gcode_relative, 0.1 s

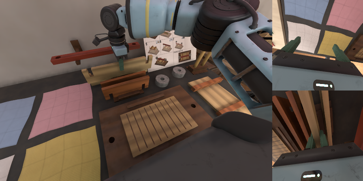R 637 -109 119, 0 1 -100, 100 0 0, 16. L 433 393 243, 0 0 -100, 0 -100 0, 110. Base. Head -22 50. Camera 227 -29 414, 60 -24 -77, -37 -93 0

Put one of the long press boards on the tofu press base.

T1 G91 G1 X-0.3 Y-1.1 Z14.1 A0.0 B0.0 C0.0 S0.0
